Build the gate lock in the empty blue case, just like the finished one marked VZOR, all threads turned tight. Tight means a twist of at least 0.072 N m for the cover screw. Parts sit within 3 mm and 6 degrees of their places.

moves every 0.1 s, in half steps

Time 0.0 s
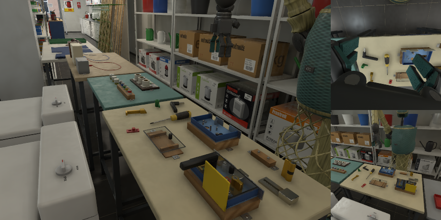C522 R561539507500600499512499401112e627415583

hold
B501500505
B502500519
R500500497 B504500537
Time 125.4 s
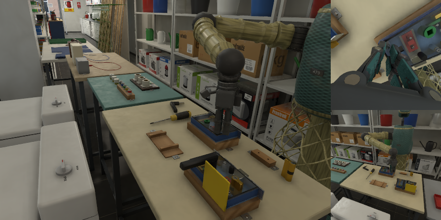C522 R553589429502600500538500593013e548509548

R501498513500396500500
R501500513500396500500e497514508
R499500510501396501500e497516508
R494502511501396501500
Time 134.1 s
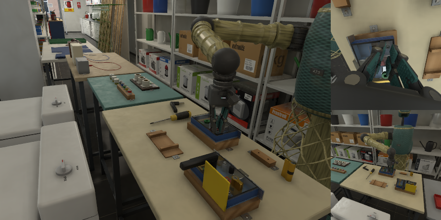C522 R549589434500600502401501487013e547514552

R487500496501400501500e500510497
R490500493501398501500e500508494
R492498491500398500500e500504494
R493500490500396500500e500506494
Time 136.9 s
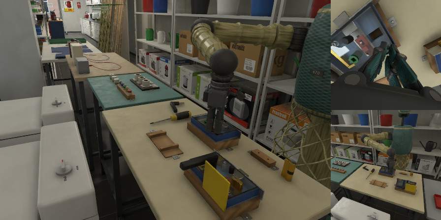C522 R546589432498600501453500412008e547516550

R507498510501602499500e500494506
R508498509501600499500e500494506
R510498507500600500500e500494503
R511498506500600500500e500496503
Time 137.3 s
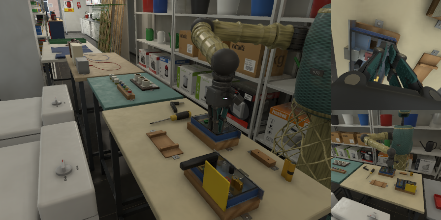C522 R548589434499600503409500458008e547515551

R513498501500600500500e500498503
R511498500500600500500
R513498499500600500500
R511498494500602500500
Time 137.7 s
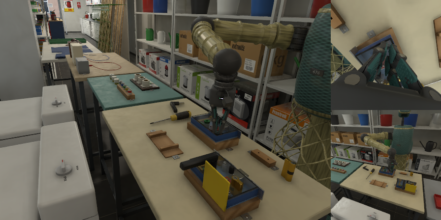C522 R551589434501600503408500540008e547514551

R510498493499604499500
R509498492497604500500e500498497
R507498490499604501500e500500494
R506498489500604500500
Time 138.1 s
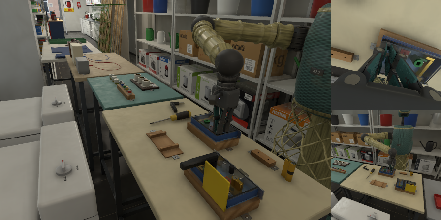C522 R553589432502600502462499593008e547513550

R503498489500604500500
R501498487500604500500
R499498487500604500500e503490492
R496498487499604501500e503490492
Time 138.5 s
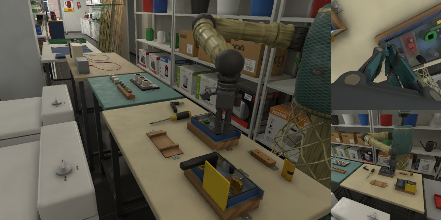C522 R553589429503600500538499593008e548510548

R493498490499604501500e501494493
R492498491500598500500
R492498494500584500500
R494496497501552501510
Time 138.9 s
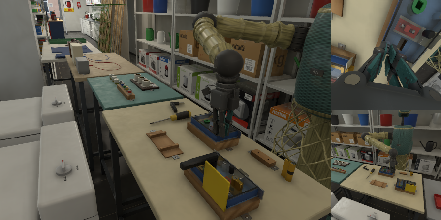C522 R551589427502600499584499554008e548509546

R500496500501496501505
R506496506499446501500
R508500509500414500500e497514508
R508500509500400500500e497516508
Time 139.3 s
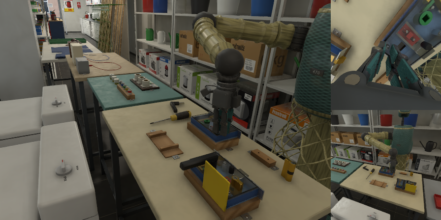C522 R552589429502600500558499581013e548509547

R507500510500396500500e497514508
R506500511500396500500e499508510
R503500514500396500500e499506510
R500500511500396500500e499508510
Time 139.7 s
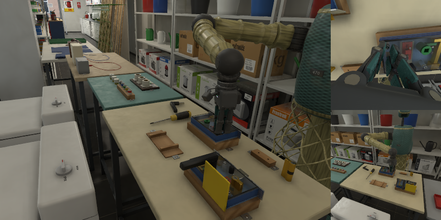C522 R553589431502600501484500599013e547511549

R497500511500396500500e497512508
R494500511500396500500e497514508
R491500511500398500500
R491502508501398501500
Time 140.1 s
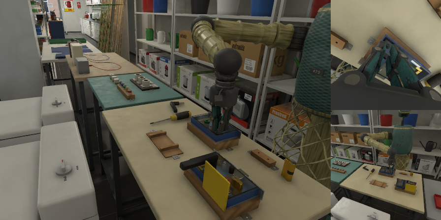C522 R552589434502600502420500560013e547513551

R490500504501396501500
R489498503500398500500e500506503
R489498503500400500500e499514504
R489500500500400500500
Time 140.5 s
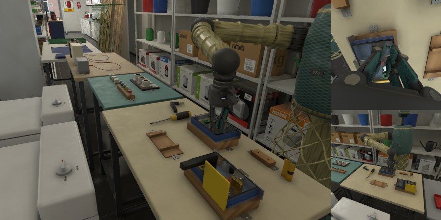C522 R549589434500600503400500498013e547515552

R487498496500400500500
R490502493500400500500
R490500493500402500500e500508494
R492500491500400500500e500510494
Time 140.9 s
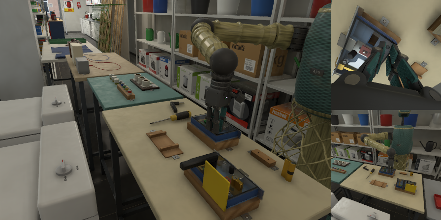C522 R547589433499600502434501425013e547515551

R493500490500398500500e500508494
R496498487501396501500e500506492
R499498487501396501500
R501500487500396500500
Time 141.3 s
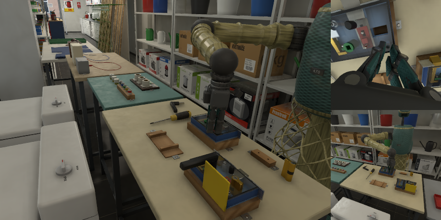C522 R546589431498600501495501400013e547517549

R504500487500396500500
R504500487500396500500e500512494
R507500487500396500500
R510502490500396500500
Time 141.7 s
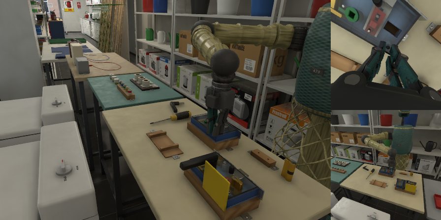C522 R547589428499600500574500432013e547518548

R510500493500406500500
R510500496500420500500e500510500
R507500499500446500500e500508500
hold
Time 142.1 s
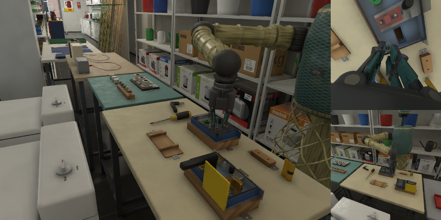C522 R549589427500600499597500476013e547519547

R501498499500496500500
R501500499
R500500500500500500487
hold
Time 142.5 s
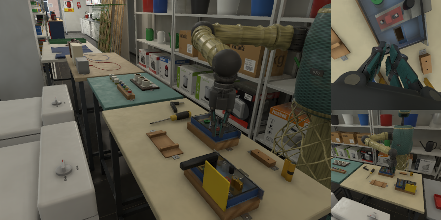C522 R549589427500600499597500476012e547519547

R500500500
hold
hold
R497500500500518500500
R496500501500546500500
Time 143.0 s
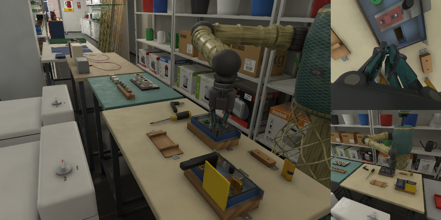C522 R548589427500600499596500472008e547519547

R492500503500572500500
R490500507500590500500e500496503
R491500508500600503500e500496506
R493500510500604503500e500494506
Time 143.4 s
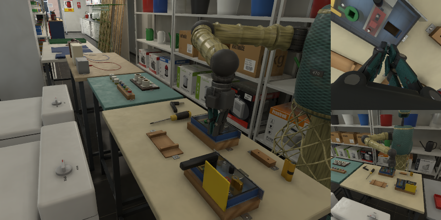C522 R547589428499600500561500421008e547518548

R494500511500604500500e499498507
R496500513500604500500
R499500513500604500500
R501500513500604500500
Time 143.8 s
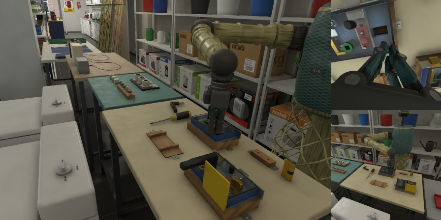C522 R546589431498600501488500401008e547517550

R504500513500604500500
R506500511501602499500e500500506
R507500510501600499500e500502506
R510500507500600500500e500498503
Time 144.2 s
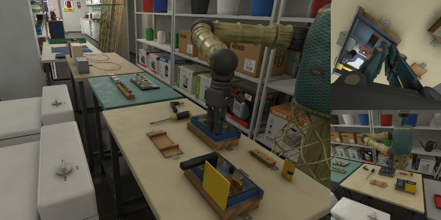C522 R547589433499600502423501436008e547516551

R511500506500600500500
R511498503500600500500
R513498501500600500500
R511498500500598500500e500498500
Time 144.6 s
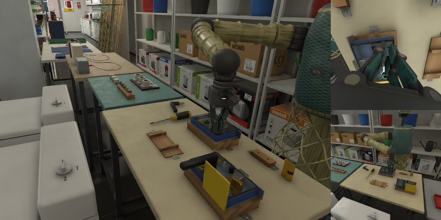C522 R550589434500600502400500506008e547514552

R511498497500598500500
R511498494500600500500
R510498493500602500500
R509498492499602499500e501494496
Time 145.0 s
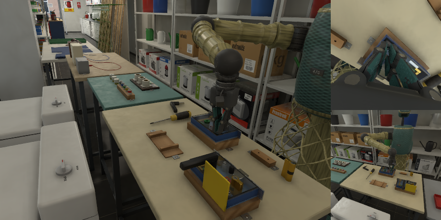C522 R552589433501600502430499572008e547513550

R507498490499604499500e501496493
R504500487500604500500e501494493
R501500487500604500500e501492490
R499500487500604500500e501492493
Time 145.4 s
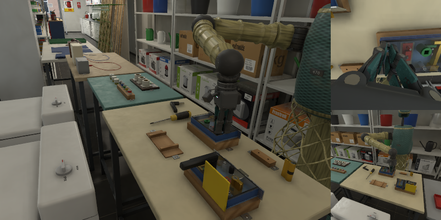C522 R553589430502600501500499600008e547512549

R497500489499604501500e501494490
R494500489499604501500
R493498490500602500500
R492498491500592500500
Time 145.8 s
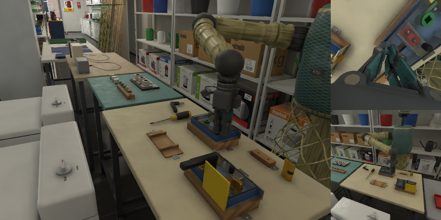C522 R552589428502600499570499572008e548510547

R492498494500574500510
R497498497499526501505
R504496501500470503500e499508504
R508498506501426501500
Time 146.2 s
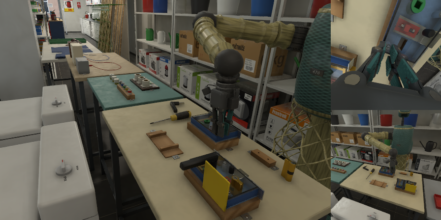C522 R551589427501600499586500551013e548509546

R508498509500404500500
R507498510500396500500
R507500513500396500500e497514511
R504500513500398500500e497516511
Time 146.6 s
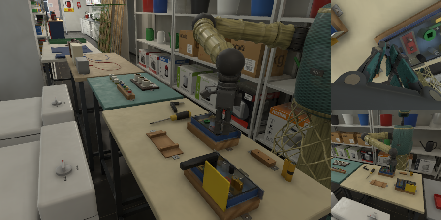C522 R553589430502600500523500597013e547511548

R501502513500398500500e497514511
R497500511500398500500
R494500511501398501500
R494500511501398501500
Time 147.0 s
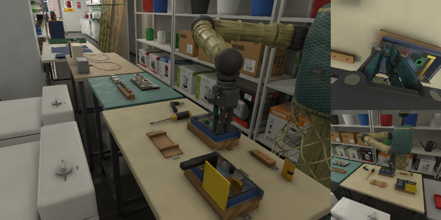C522 R552589432502600501450500586013e547513550

R493498510501398499500e499512507
R490498507501400499500
R489500506500400500500
R489500503500398500500
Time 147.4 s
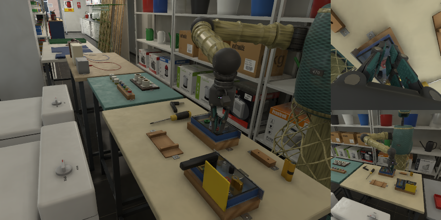C522 R550589434501600503404500529013e547514552

R489500500500398500500e500506500
R489500497500398500500e500510497
R489500494500398500500e500508497
R490498493500398500500e500504494
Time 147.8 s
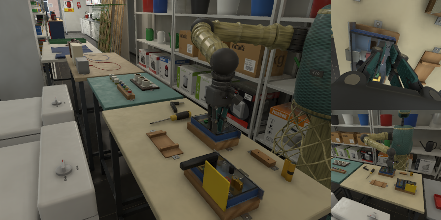C522 R548589434500600503411501455013e547515551

R492500491500398500500e500506494
R493500490500398500500e500506494
R493500490500398500500e500506494
R496500487499398501500e500504494
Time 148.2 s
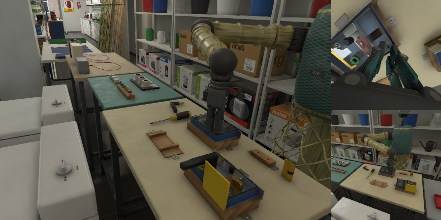C522 R546589432499600502466501406013e547517550

R499500487499398501500e500504492
R501498487501398501500e500508492
R503500489501398501500
R507502487500398500500
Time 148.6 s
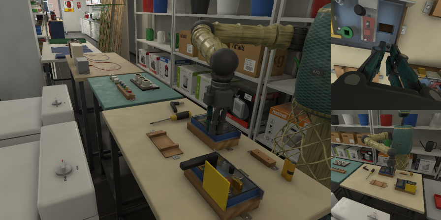C522 R546589429498600500541501409013e547518548

R509500489500396500500
R510500490500404500500e500508494
R508502494500420500500e500508497
R507504499500446500500e500506500
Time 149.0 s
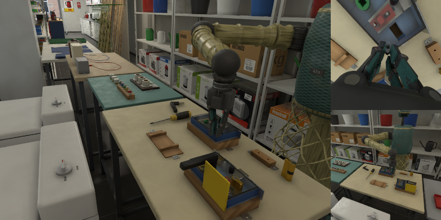C522 R548589427499600499590500456013e547519547

R503500500500476500500
hold
hold
R501500499500500500487
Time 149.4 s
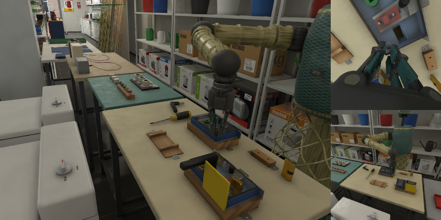C522 R548589427499600499594500466013e547519547

hold
hold
hold
hold
R497498500500518500500
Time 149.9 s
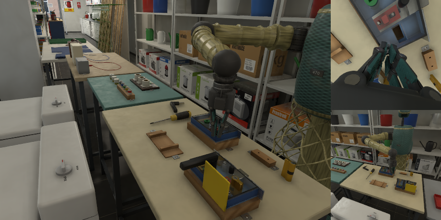C522 R548589427500600499594500466008e547519547

R494498503500546500500
R492498506500572500500
R490498507500592500500e500496503
R490498510501602501500e500496506
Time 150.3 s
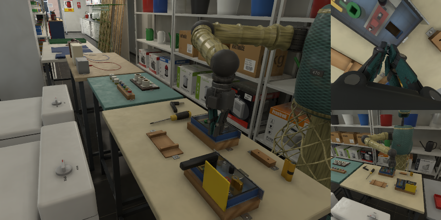C522 R547589428499600499567500426008e547518548

R493498513501604501500e500494506
R496498513501604501500e500492506
R499498513500604500500e499498507
R500498514500602500500
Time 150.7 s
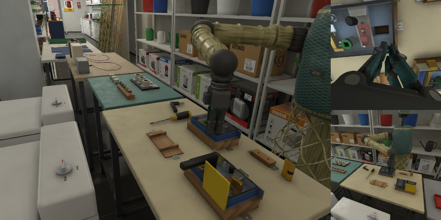C522 R546589431498600501496501400008e547518550

R503498511500600500500
R506498511500602500500
R507498510500602500500e500496506
R508498509500602500500e500498506
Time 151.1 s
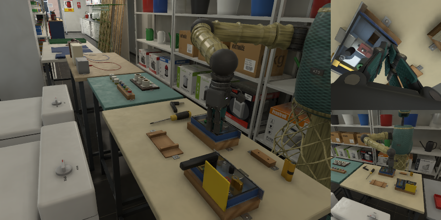C522 R547590433499600502429501430008e547516551

R510498507500602500500e500498503
R511498506500602500500
R513498501500602500500
R513498499500602500500
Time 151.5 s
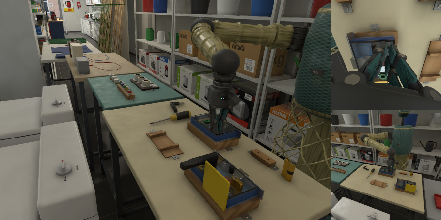C522 R549590434500600502400500498008e547515552

R511498497500602500500e500498497
R511498494500602500500
R510498493500602500500
R509500492500602500500
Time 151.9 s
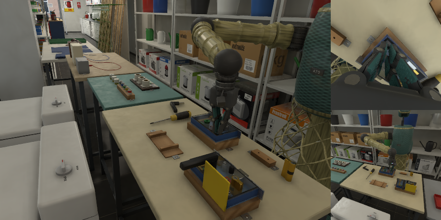C522 R552589433501600502426500567008e547514551

R507500490500602500500
R506500489500604500500e501498493
R503500489500604500500e501498493
R500500489500602500500e501496493
